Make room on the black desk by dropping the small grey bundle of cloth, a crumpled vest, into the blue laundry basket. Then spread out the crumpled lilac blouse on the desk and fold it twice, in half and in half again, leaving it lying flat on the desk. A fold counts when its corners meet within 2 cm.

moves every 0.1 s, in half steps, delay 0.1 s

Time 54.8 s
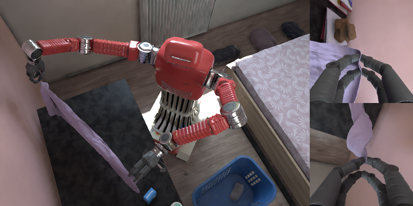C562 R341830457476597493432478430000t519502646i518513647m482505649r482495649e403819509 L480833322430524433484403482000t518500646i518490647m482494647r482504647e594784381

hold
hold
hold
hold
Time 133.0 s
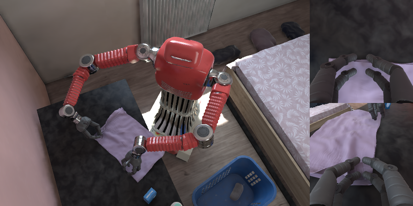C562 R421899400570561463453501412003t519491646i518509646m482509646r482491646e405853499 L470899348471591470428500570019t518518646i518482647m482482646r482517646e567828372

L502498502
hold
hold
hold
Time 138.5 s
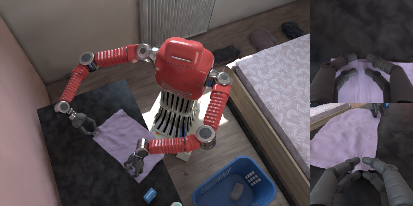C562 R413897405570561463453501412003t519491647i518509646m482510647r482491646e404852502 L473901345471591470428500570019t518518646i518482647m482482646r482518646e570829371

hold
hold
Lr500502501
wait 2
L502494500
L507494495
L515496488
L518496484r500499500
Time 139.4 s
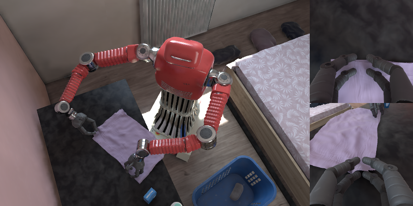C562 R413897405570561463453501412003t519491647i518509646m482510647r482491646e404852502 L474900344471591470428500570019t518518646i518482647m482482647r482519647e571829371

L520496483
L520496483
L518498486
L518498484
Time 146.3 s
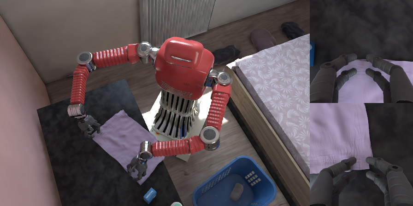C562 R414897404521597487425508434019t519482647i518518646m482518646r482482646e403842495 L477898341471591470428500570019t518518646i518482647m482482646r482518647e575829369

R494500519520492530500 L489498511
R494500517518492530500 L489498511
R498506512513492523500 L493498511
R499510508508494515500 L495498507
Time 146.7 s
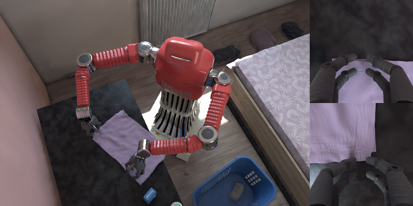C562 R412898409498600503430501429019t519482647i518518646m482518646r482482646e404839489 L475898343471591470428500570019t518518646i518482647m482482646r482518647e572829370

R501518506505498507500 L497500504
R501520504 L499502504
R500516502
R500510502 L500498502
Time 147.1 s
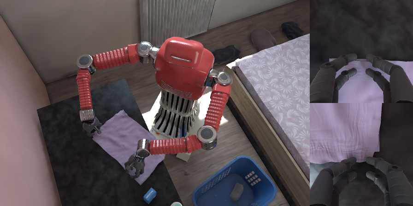C562 R412902409495600505430500428019t519482647i518518646m482518646r482482646e405840488 L474899344471591470428500570019t518518646i518482647m482482646r482518647e572829370

R502504502
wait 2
R500504502t500502500i500498500m500497500r500503500
R500506502t500504500i500496500m500495500r500504500
Rr500504500
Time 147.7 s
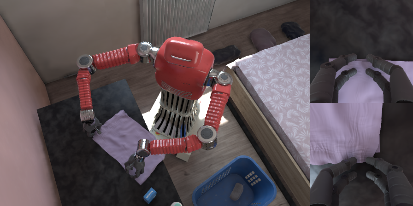C562 R412903409495600504430500428016t519484646i518516646m482517646r482483646e405840488 L474899344471591470428500570019t518518646i518482647m482482646r482518647e572829370

R500506502t500503501i500497501m500495500r500504500
Rt500503501i500497501m500495500r500504500
Ri500497501m500495500r500504500
Rt500503501i500496501m500495500r500504500
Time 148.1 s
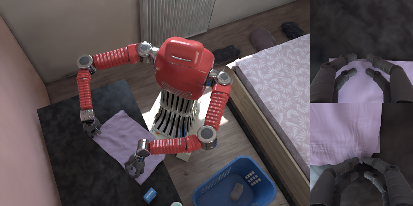C562 R412903409495600504430500428007t519489646i518512646m482512647r482487646e405840488 L474899344471591470428500570019t518518646i518482647m482482646r482518647e572829370

Rt500503501i500496501m500495500r500504500
Rt500503500i500496500m500495500r500504500
Rt500504500i500495500m500495500r500505500
Rt500499500i500499500m500495500r500505500
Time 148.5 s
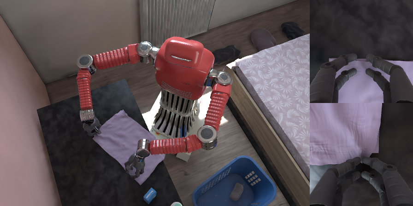C562 R412902409495600504430500428001t519492647i518509647m482506647r482491647e405840488 L474899344471591470428500570019t518518646i518482647m482482646r482518647e572829370

Rm500494500r500505500
Rt500500499r500507499
Ri500499500m500496498r500506499
Rt500510496i500485493m500483490r500517491
Rt500519491i500473485m500470481r500529482
Rt500525486i500465477m500462472r500537473
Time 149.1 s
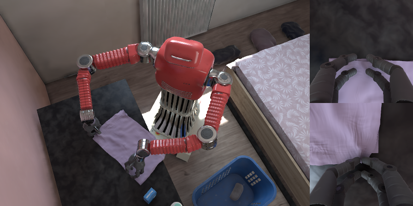C562 R412903409495600504430499428000t518493646i518508646m482504648r482494647e405840488 L474899344471591470428500570019t518518646i518482647m482482646r482518647e572829370

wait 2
R501504504497498494500
R501500504490496487500t500524486
R500492502484494482500
R502486502481494476500
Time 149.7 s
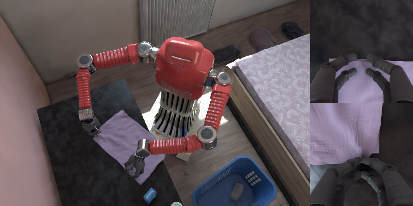C562 R412903409501600499432500427000t519493646i518508646m482504647r482495647e404841493 L474899344471591470428500570019t518518646i518482647m482482646r482518647e572829370

R502482500478492473500
R502482498476492471500
R503486492476490473500 L500498502
R508490485478490473500
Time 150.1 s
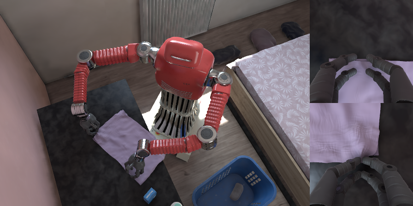C562 R413900408522596483436501423000t519493646i518508646m482504647r482495647e403842500 L474899344471591470428500570019t518518646i518482647m482482646r482518647e572829370

R511494478480490472500
R513496474480488472500 L500500502
R515498474480488472500e502514488
R515498474480488470500e504518483
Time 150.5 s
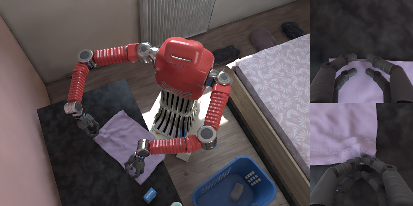C562 R416899402543586472444501417000t519493646i518508646m482504647r482495647e403845500 L474900344471591470428500570019t518518646i518482647m482482646r482518647e572830370

R511498474483488474500e506520481
R511502478485490478500 L500498500
R506506487490494485500 L502500500
R501508496495498493500 L502502502
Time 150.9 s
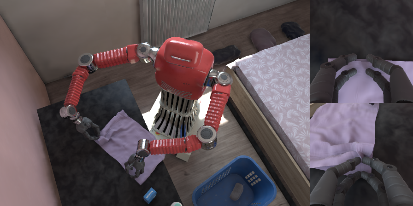C562 R419899397560573467450501413000t519493646i518508646m482504647r482495647e405850496 L474900344471591470428500570019t518518646i518482647m482482646r482518647e572830370

R498508500498500498500
R496506501 L500500502
hold
R498506502
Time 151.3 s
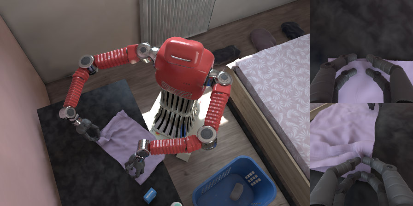C562 R418900396562571466451500413000t519493646i518508646m482504647r482494647e405850495 L474900344471591470428500570019t518518646i518482647m482482646r482518647e571830370

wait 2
L502498498
L505498493
L511498491e508496497
L513498488r500501499e512494496
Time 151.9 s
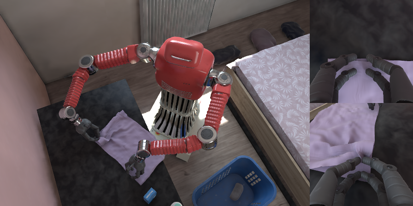C562 R418900396562571466451500413000t519493646i518508646m482504647r482494647e405850495 L475901343471591470428500570019t518518646i518482647m482482646r482518647e572830370

L515498488e514496496
L513498488
L513498488
L513498488
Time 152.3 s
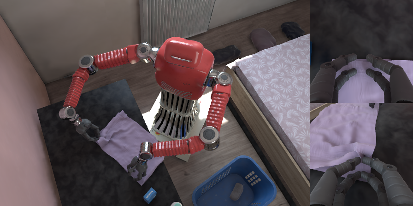C562 R418900396562571466451500413000t519493646i518508646m482504647r482494647e405851495 L478901340471591470428500570019t518518646i518482647m482483646r482519646e575829369

L515498488r500500501
L513498488
hold
Lr500499500
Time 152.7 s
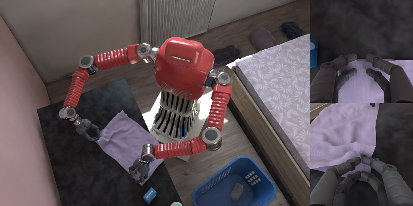C562 R418900396562571466451500413000t519493646i518508646m482504647r482494647e405851495 L481901338470591470428500570019t518518646i518482647m482483646r482519647e577830369

Lr500498500
hold
hold
hold
Lr500498499
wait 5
L502498500m500499500
L506498497m500499501
L509498493r500500501
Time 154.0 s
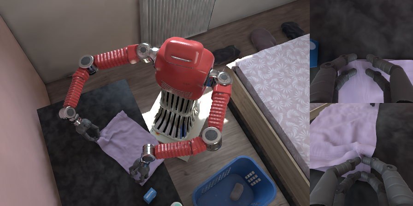C562 R418900396562571466451500413000t519493646i518508646m482504647r482494647e405851495 L481901337471591470428500570019t518518646i518482647m482483646r482517646e577830369

L509498491
L509500491m500498500
L511500491m500498500
L511500491
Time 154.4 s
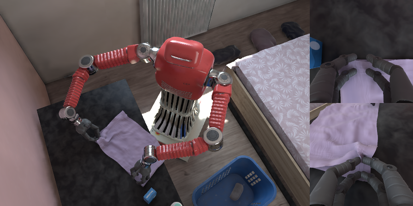C562 R418900396562571465451500413000t519493646i518508646m482504647r482494647e405851495 L483901335471591470428500570019t518518646i518482647m482482646r482518647e579830368

L511500491
L509500491r500499499
L505500495m500501500
hold
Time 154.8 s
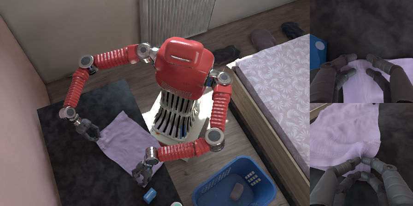C562 R418900396562571465451500413000t519493646i518508646m482504647r482494647e405851495 L485901334470591470428500570019t518518646i518482647m482481647r482518647e581830368

hold
hold
R500498500500500500500
L500498500m500499500
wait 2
L500492502
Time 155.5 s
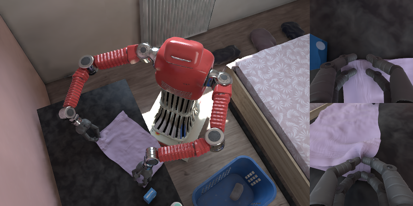C562 R418900396562571465451500413000t519493646i518508646m482504647r482495647e405851495 L485901333471591470428500570019t518518646i518482647m482482646r482518646e581830368

Rt500519489i500471482m500470480r500529481 L497484504m500499501
Rt500507496i500487493m500489492r500512492 L492474517498502502500
Rt500496500i500502500m500506499r500495499 L484468534498504502500
Rt500493501i500506501m500510500r500492500 L477470559498506502500
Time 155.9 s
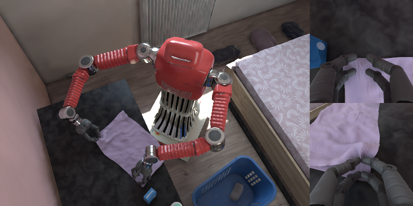C562 R418900396562571466451500413000t519492646i518508646m482505646r482494646e405851495 L484897336470590469429500570019t518518646i518482647m482481647r482518646e581828368

Rt500493501i500507501 L470478583498510502500m500501499
Rt500496501 L468484595498512502500
Ri500502500m500505501r500496501 L464484599498512502500
L463484602499512504500
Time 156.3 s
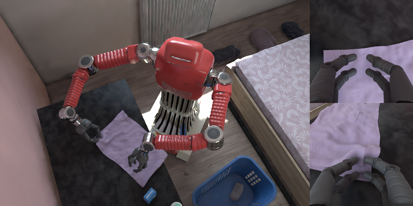C562 R418900396562571466451500413013t519485647i518514647m482513647r482487646e405851495 L476893357465589471435500576019t518518646i518482647m482482646r482518646e577824369

L465486601499512504500
L467488601498512502500
Rm500501500 L465492601498512502500e452488518
L463498600496512502500
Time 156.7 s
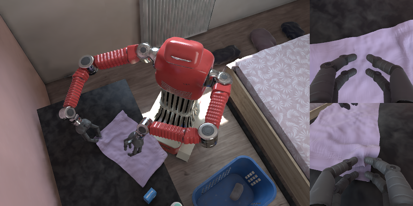C562 R418900396562571466451500413013t519485647i518514647m482515647r482486647e405851495 L468891379461588473442500582019t518518646i518482647m482482646r482518646e569822372

Rr500499500 L463504604497512504500
Rm500499500 L463506602499512504500
L463508602498512502500
Rt500501500 L463508602498512502500
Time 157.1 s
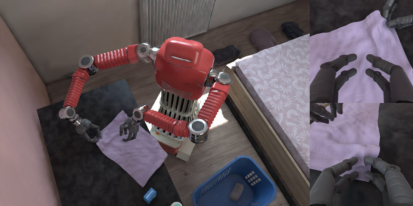C562 R418900396562571466451500413013t519485647i518514647m482514647r482486647e405850495 L460892401456586474450500586019t518518646i518482647m482482646r482518646e556823378

L463508602499512504500
L466508593499510504500
L469512585498510502500
L476516566
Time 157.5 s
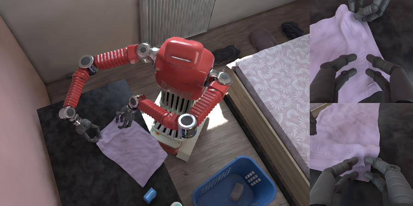C562 R418900396562571466451500413012t519486647i518514647m482514647r482486647e405850495 L452895422453585477457500590019t518518646i518482647m482482646r482518646e544825386

L484518544500504502500
L491518525
L496516513e489504509
Rr500501500 L499512506e495500505
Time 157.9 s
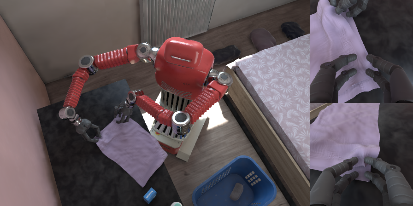C562 R418900396562571466451500413012t519486647i518514647m482514647r482485647e405851495 L450899428452585478458500591019t518518646i518482647m482482646r482518646e539828390

Le500502500
L502500500
hold
hold
Lr500501500
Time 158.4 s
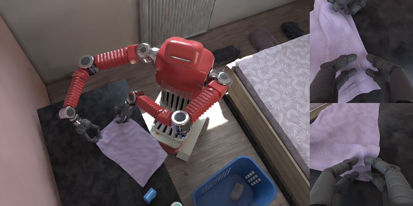C562 R418900396562571465451500413012t519486647i518514647m482514647r482486647e405850495 L450900428451585478458500591019t518518646i518482647m482482646r482518646e539828390

hold
R500504502 L500500502
R501508504r500499500 Lr500500501
R501510504 L505500507
L507500511
L510500513m500500501
L510500515r500502501
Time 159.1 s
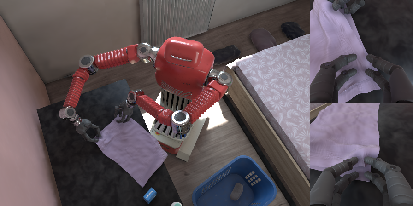C562 R418900396562571465451500413012t519486647i518514647m482514646r482486646e405851495 L451900430451585478458500591019t518518646i518482647m482482646r482517646e539828391

L510500515m500500501
L508502515
L508502515r500502500
Rm500501500r500499501 L510502517r500503500
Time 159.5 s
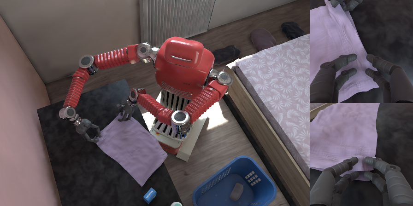C562 R418900396562571465451500413012t519486647i518514647m482514646r482486646e405851495 L453900432451584478458500591019t518518646i518482647m482482647r482517647e538828391

L510502517
L510502517
Rm500500501
Rm500500501r500499502
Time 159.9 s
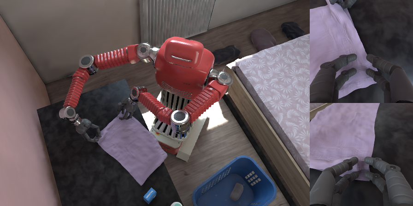C562 R418900396562571465451500413012t519486647i518514647m482514646r482487646e405851495 L455900435451584478458500591019t518518646i518482647m482482647r482519646e538828391

Lm500500499
Lr500501501
hold
Rr500498501
L500500502
hold
L500498502m500500501
Rr500497501
hold
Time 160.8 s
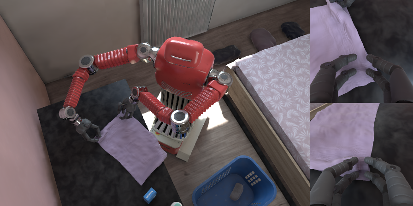C562 R418900396562571465451500413012t519486647i518514647m482514647r482486647e405851495 L455900435451585478458500591019t518518646i518482647m482482647r482518647e538828391

hold
R501506504 L498496502
R501492504 L498490502r500501500
R502476500 L500482502
R518464484 L507468507r500499499
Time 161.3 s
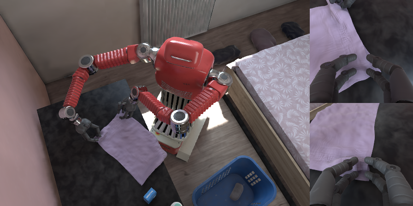C562 R418898396562571466451500413012t519486647i518514647m482514647r482484647e405850496 L455899436452585478458500591019t518518646i518482647m482482647r482519647e538827391

R536468467r500501500 L518456514498500500500
R547484458r500502499 L537456517r500499500
R549500457 L555464519
R533518472 L564476510
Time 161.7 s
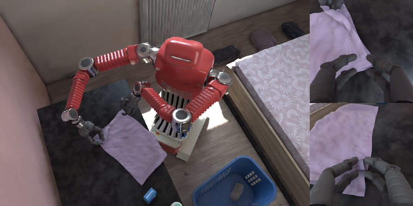C562 R427895388562571466451500413012t519486647i518514647m482514647r482486647e406850489 L462890439451584477458500591019t518518646i518482647m482482647r482518647e541821390

R513532490 L561484504
R489524511 L537494503
R475506525e494494519 L512498502
R464498535
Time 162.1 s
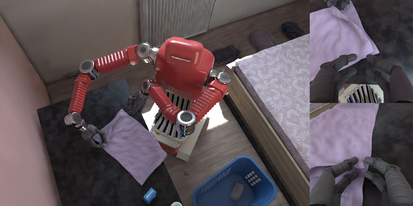C562 R426900389562571466451500413012t519486647i518514647m482514647r482486647e406852490 L471889439451584477458500591019t518518646i518482647m482482647r482518647e544819387

R462496537
R462496537
R466490535
R474474530
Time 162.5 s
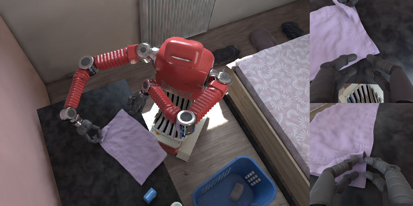C562 R419899396562571465451500413012t519486647i518514647m482514647r482486647e405851494 L471889439451584477458500591019t518518646i518482647m482482647r482518647e544819387

R482460520
R491456509
R498462502
R500476500
